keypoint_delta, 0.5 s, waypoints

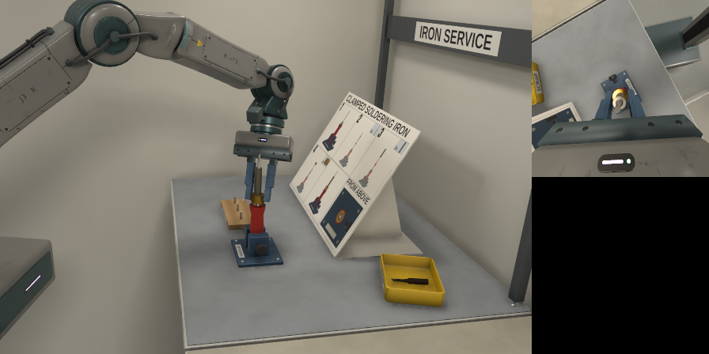R -3 375 952, -9 92 -38, -98 -1 21, 26. Camera 504, 1 33 94, 100 -3 0

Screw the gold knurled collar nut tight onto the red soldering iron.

R537500461388499563471500583
